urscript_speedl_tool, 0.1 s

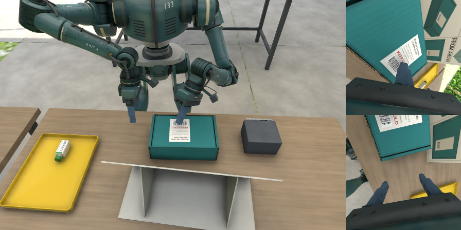R -156 598 586, -1 98 -21, -4 -21 -98, 82. L 9 628 568, -38 82 -42, -55 -57 -61, 0. Base. Camera 731, -2 72 69, 100 3 0

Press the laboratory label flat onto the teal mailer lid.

speedl(in_tool([0.000, 0.000, 0.000, 0.00, 0.00, 0.00]), a=5) # right
rq_move(65) # right
speedl(in_tool([-0.013, -0.036, 0.042, 0.00, 0.00, 0.00]), a=5) # left
rq_move(254) # left
set_base([0.000, 0.000, 0.00])
